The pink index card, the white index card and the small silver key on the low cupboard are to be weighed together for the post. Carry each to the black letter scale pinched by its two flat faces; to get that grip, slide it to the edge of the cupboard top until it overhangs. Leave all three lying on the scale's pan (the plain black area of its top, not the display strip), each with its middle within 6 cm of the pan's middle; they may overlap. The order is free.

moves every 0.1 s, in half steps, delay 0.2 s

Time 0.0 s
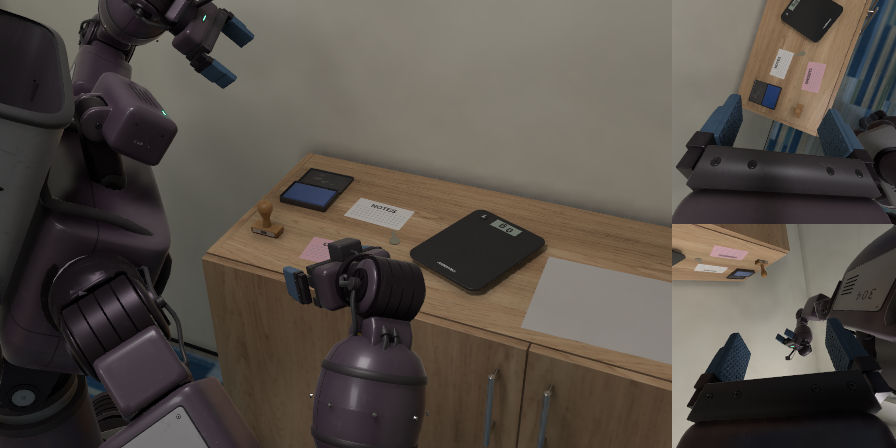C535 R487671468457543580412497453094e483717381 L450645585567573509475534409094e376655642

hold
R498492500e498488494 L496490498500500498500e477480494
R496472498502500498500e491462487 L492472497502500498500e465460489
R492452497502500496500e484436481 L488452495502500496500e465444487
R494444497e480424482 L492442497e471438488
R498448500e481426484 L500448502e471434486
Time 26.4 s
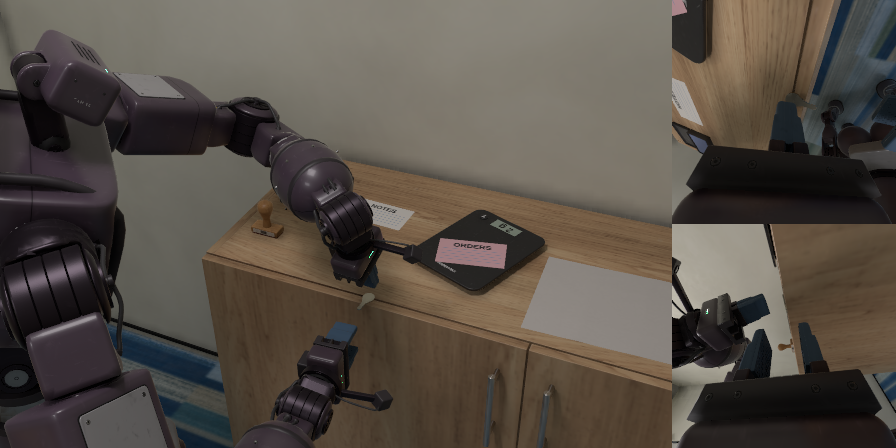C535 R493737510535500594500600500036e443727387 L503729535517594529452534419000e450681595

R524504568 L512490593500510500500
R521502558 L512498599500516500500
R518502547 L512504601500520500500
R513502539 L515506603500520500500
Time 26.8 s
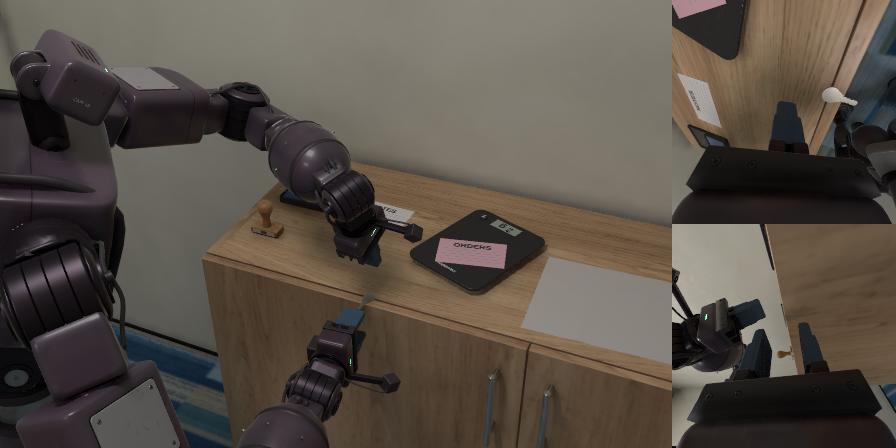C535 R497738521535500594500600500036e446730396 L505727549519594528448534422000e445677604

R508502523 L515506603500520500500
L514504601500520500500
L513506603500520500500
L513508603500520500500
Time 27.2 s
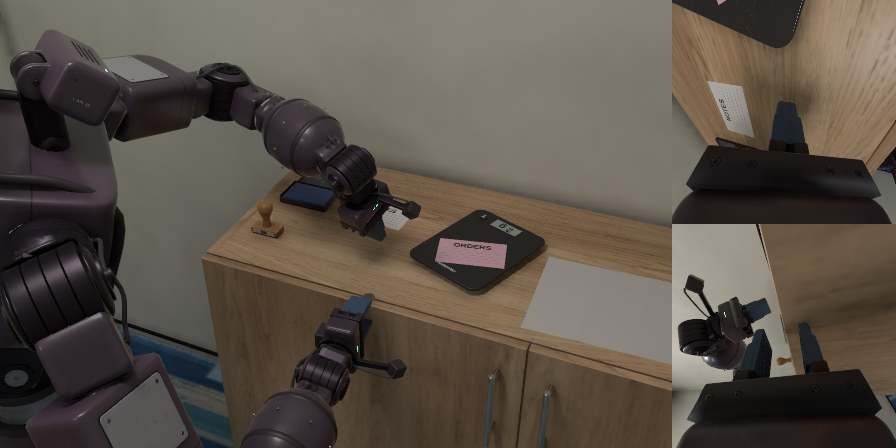C535 R500738528535500594500600500036e449732405 L508728571523594525437534430000e435672616

R500500500 L515506603500520500500
L514504601500520500500
L512504601500520500500
L512506597502518498500
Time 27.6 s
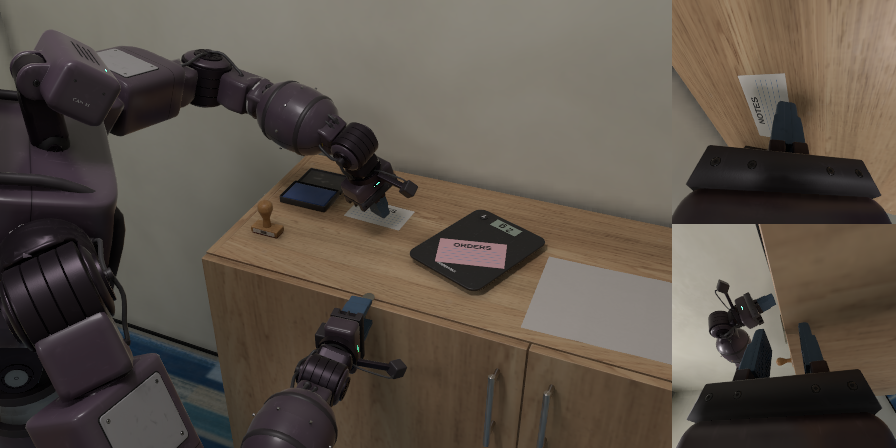C535 R500738528535500594500600500036e449732405 L511729592526594521427534440000e426668623

L507504562502512498500
L502502522
hold
L500500500500500500500
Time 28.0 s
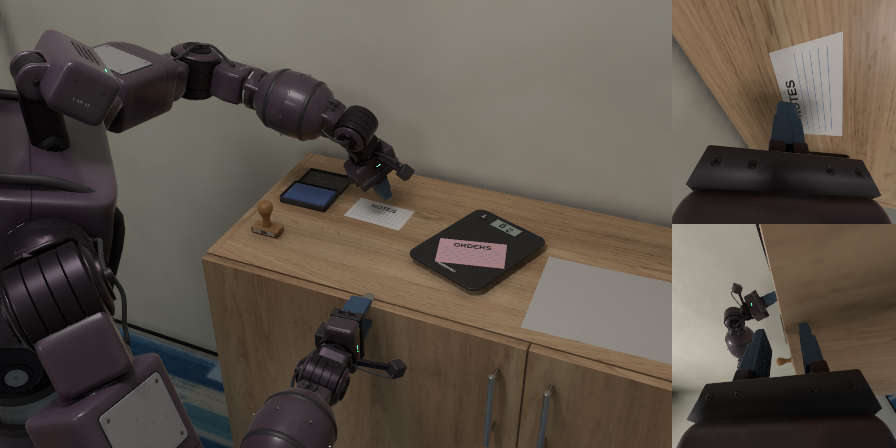C535 R500738528535500594500600500036e449732405 L513730608529594519421534449000e421666627

hold
hold
R502500504
R503500508
R503500510
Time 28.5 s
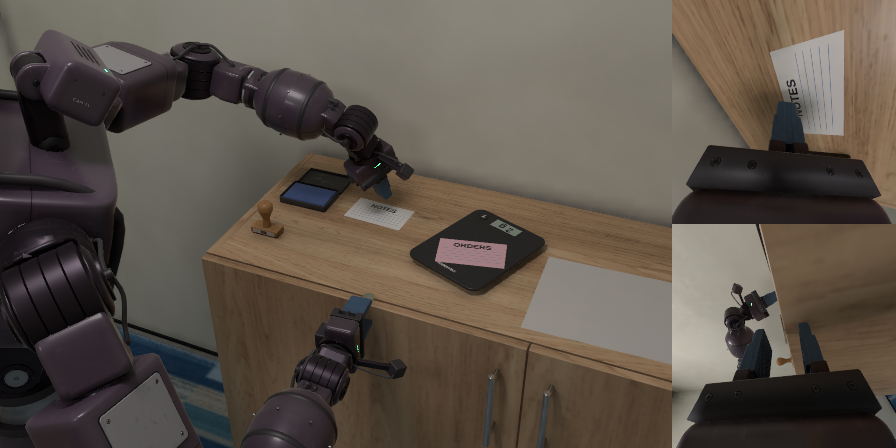C535 R500738528535500594500600500036e449732405 L513730608529594519421534449000e420666627

R503500510
R503498510
R503500512
R505500510
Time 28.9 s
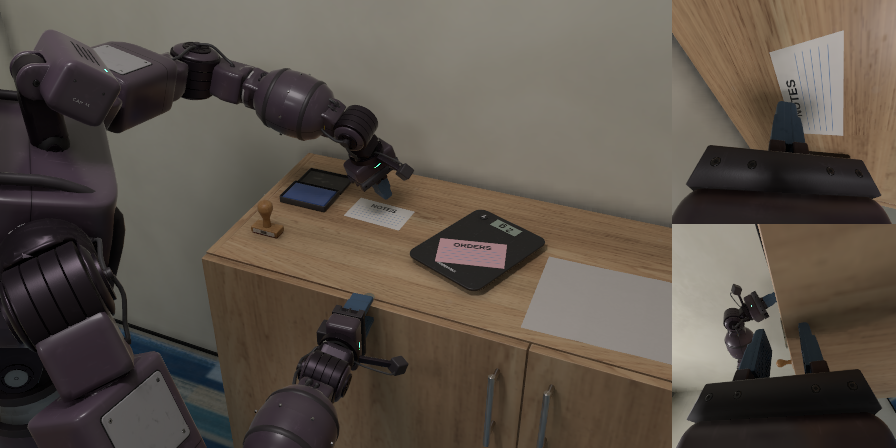C535 R500738530535500594500600500036e450732406 L513730608529594519421534449000e420666627

R505500510
R505500510
R500500500
hold
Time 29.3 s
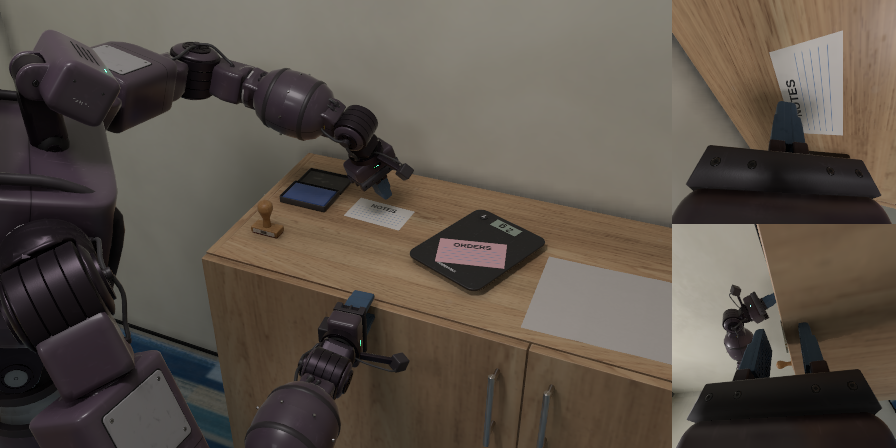C535 R501738531535500593500600500036e450733408 L513730608529594519421534449000e420666627

hold
hold
hold
hold
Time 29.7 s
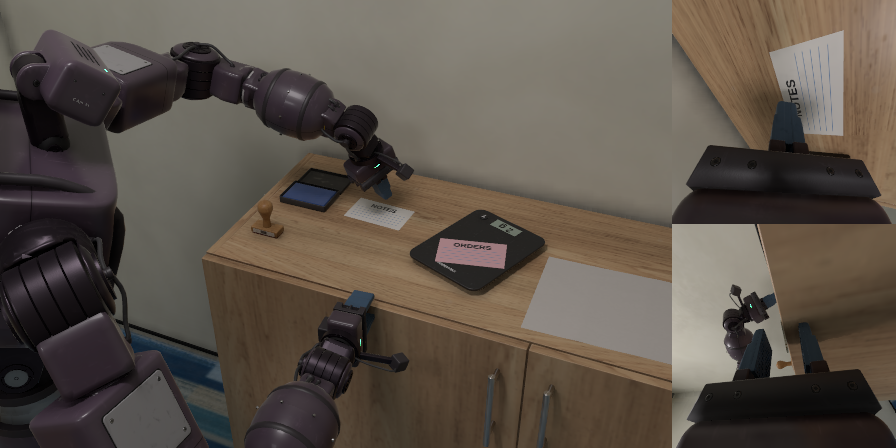C535 R501737531535500593500600500036e450733408 L513730608529594519421534449000e420666627

hold
R500500498500500500464
hold
hold
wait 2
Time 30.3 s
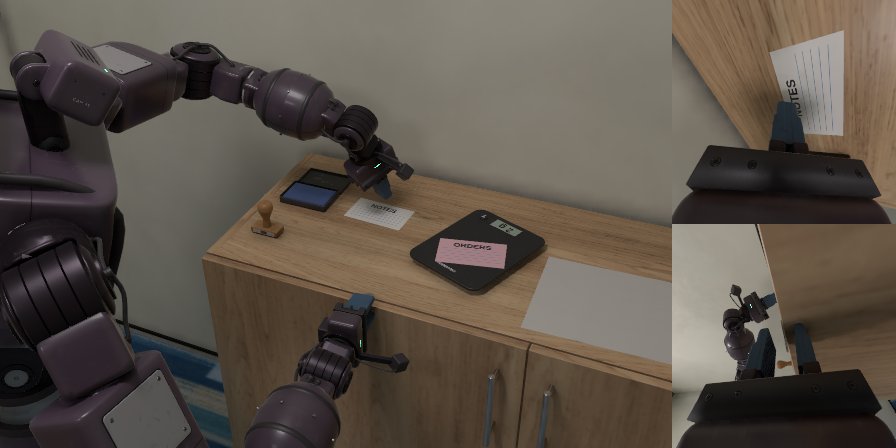C535 R501737531535500594500600500026e450733408 L513730608529594519421534449000e420666627

hold
R500498500498500500500
R500478500490500503500
R500454500483500507500
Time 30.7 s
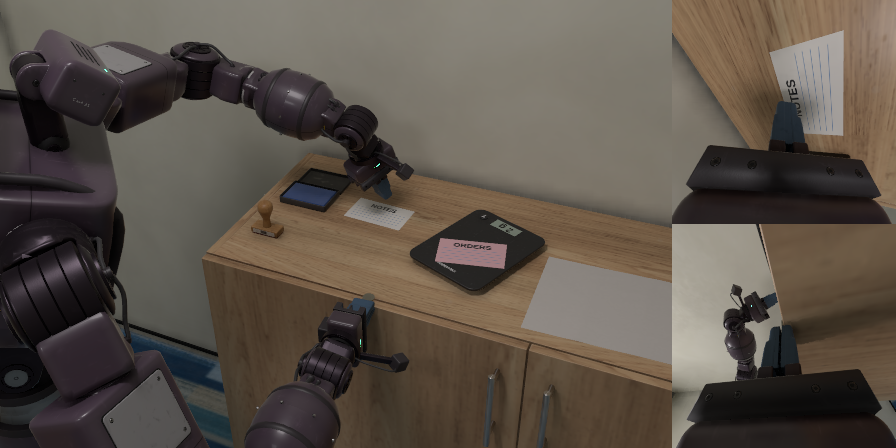C535 R501737531535500594500600500001e450733408 L513730608529594519421534449000e420666627

R498440500479500510500
R500444500479500508500
R502464500486502505500
hold
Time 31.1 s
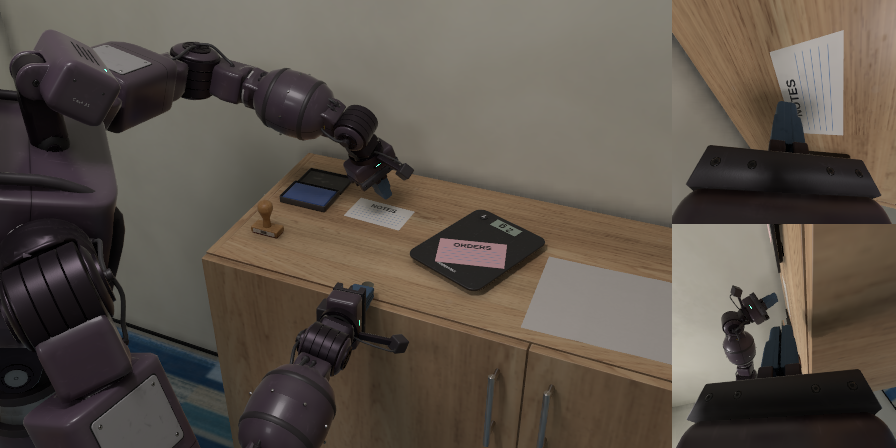C535 R501728531535513593495599488001e446735411 L513730608529594519421534449000e420666627

hold
hold
R536492519488500503500
R570484540479500508500
